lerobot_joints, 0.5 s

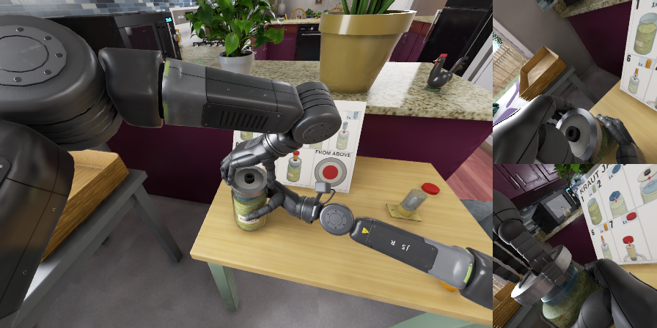R joints 76 37 -82 101 -69 6 -144, 528 66 106, -25 94 -22, 97 26 2, 89, tips 13 -6 123, 18 100 125, 2 95 125, -14 97 122, -28 95 107. L joints 134 4 -113 85 100 -106 145, 530 53 187, 1 1 -100, -28 -96 -2, 91, tips 16 1 125, 21 -106 124, 4 -104 125, -12 -98 122, -27 -85 110. Torso joints 132. Base. Camera 211 12 511, 75 12 -65, 13 -99 -3
{"right_j1.pos": 75.7, "right_j2.pos": 37.4, "right_j3.pos": -81.6, "right_j4.pos": 100.7, "right_j5.pos": -69.1, "right_j6.pos": 6.4, "right_j7.pos": -143.8, "right_grip.pos": 92, "right_thumb_x.pos": 12.9, "right_thumb_y.pos": -6.3, "right_thumb_z.pos": 123.3, "right_index_x.pos": 18.2, "right_index_y.pos": 99.8, "right_index_z.pos": 125.4, "right_middle_x.pos": 2.3, "right_middle_y.pos": 94.9, "right_middle_z.pos": 125.4, "right_ring_x.pos": -13.8, "right_ring_y.pos": 96.6, "right_ring_z.pos": 121.6, "right_little_x.pos": -28.1, "right_little_y.pos": 94.7, "right_little_z.pos": 106.8, "left_j1.pos": 134.0, "left_j2.pos": 3.9, "left_j3.pos": -112.8, "left_j4.pos": 85.2, "left_j5.pos": 100.4, "left_j6.pos": -105.8, "left_j7.pos": 144.8, "left_grip.pos": 95, "left_thumb_x.pos": 15.5, "left_thumb_y.pos": 1.2, "left_thumb_z.pos": 124.8, "left_index_x.pos": 21.4, "left_index_y.pos": -106.0, "left_index_z.pos": 124.1, "left_middle_x.pos": 4.0, "left_middle_y.pos": -103.7, "left_middle_z.pos": 125.3, "left_ring_x.pos": -12.3, "left_ring_y.pos": -98.2, "left_ring_z.pos": 121.9, "left_little_x.pos": -26.9, "left_little_y.pos": -85.5, "left_little_z.pos": 110.2, "t1.pos": 131.8, "forward.pos": 0.0, "left.pos": 0.0, "turn_left.pos": 0.0}

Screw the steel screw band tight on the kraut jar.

{"right_j1.pos": 76.5, "right_j2.pos": 37.6, "right_j3.pos": -82.2, "right_j4.pos": 100.8, "right_j5.pos": -69.2, "right_j6.pos": 6.2, "right_j7.pos": -143.3, "right_grip.pos": 77, "right_thumb_x.pos": 18.7, "right_thumb_y.pos": 32.7, "right_thumb_z.pos": 123.2, "right_index_x.pos": 18.6, "right_index_y.pos": 79.4, "right_index_z.pos": 128.5, "right_middle_x.pos": 3.8, "right_middle_y.pos": 78.6, "right_middle_z.pos": 123.7, "right_ring_x.pos": -12.4, "right_ring_y.pos": 90.0, "right_ring_z.pos": 122.1, "right_little_x.pos": -28.0, "right_little_y.pos": 93.5, "right_little_z.pos": 107.2, "left_j1.pos": 133.9, "left_j2.pos": 3.9, "left_j3.pos": -112.8, "left_j4.pos": 85.2, "left_j5.pos": 100.4, "left_j6.pos": -105.8, "left_j7.pos": 144.9, "left_grip.pos": 74, "left_thumb_x.pos": 17.5, "left_thumb_y.pos": -45.0, "left_thumb_z.pos": 119.8, "left_index_x.pos": 20.3, "left_index_y.pos": -77.8, "left_index_z.pos": 128.9, "left_middle_x.pos": 4.0, "left_middle_y.pos": -89.9, "left_middle_z.pos": 126.3, "left_ring_x.pos": -12.3, "left_ring_y.pos": -92.3, "left_ring_z.pos": 121.8, "left_little_x.pos": -27.7, "left_little_y.pos": -97.4, "left_little_z.pos": 105.7, "t1.pos": 132.3, "forward.pos": 0.0, "left.pos": 0.0, "turn_left.pos": 0.0}
